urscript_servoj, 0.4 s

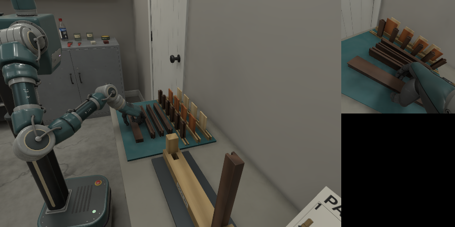R joints 10 45 -42 128 17 -68 52, 410 -87 26, -2 16 -99, 99 14 0, 42, tips 15 19 124, 24 76 125, 7 76 125, -10 40 66, -22 39 59. Torso joints 745. Base. Camera 425 -944 571, 17 85 -51, 98 -19 1
servoj([0.1693, 0.7858, -0.7289, 2.2275, 0.3036, -1.1875, 0.9121])
rq_move(143)
set_thumb([0.015, 0.019, 0.124])
set_index([0.024, 0.076, 0.125])
set_middle([0.007, 0.076, 0.125])
set_ring([-0.010, 0.040, 0.066])
set_little([-0.022, 0.039, 0.059])
set_torso([0.745])
set_base([0.000, 0.000, 0.0000])

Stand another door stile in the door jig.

servoj([0.1718, 0.7832, -0.7299, 2.2263, 0.3046, -1.1913, 0.9109])
rq_move(169)
set_thumb([0.015, 0.024, 0.124])
set_index([0.024, 0.071, 0.125])
set_middle([0.007, 0.071, 0.125])
set_ring([-0.010, 0.040, 0.067])
set_little([-0.021, 0.039, 0.059])
set_base([0.000, 0.000, 0.0001])
